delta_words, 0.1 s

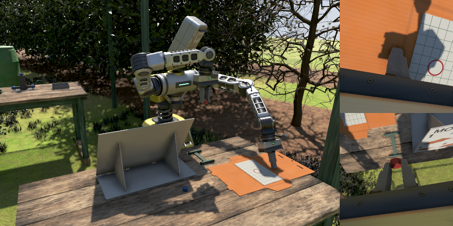R 164 319 1152, 0 100 0, -87 0 -50, 20. L 503 629 1096, 18 91 -37, -90 -1 -44, 0. Base. Camera 647, 0 32 95, 100 -1 0

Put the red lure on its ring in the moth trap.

R right 1 close 2 L right 22 down 4 away 19 tipaway 0 B500500500
